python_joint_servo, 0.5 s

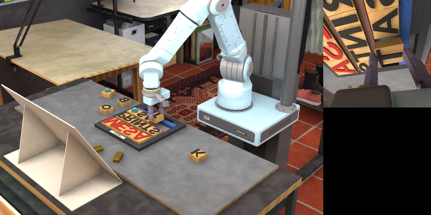R joints -17 30 -33 118 14 45 46, 491 -61 72, 0 0 -100, -100 0 0, 43. Torso joints 500. Base. Camera 1498 1022 855, -62 -64 -45, -71 70 -1
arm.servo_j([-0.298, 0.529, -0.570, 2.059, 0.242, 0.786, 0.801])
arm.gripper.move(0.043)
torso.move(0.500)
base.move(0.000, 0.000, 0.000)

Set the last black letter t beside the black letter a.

arm.servo_j([-0.275, 0.562, -0.542, 2.074, 0.291, 0.732, 0.787])
arm.gripper.move(0.033)
